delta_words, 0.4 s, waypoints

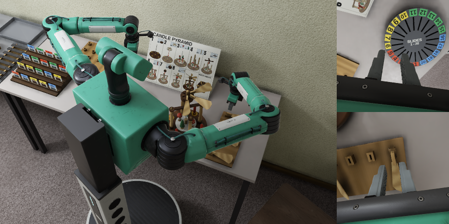R 323 1371 1171, -7 100 3, 41 0 91, 23. L -185 1198 1362, 0 100 0, -4 0 -100, 28. Base. Camera 1473, -1 77 64, 100 1 0

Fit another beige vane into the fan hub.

R left 2 down 62 ccw 1 L up 1 near 1 B500500500
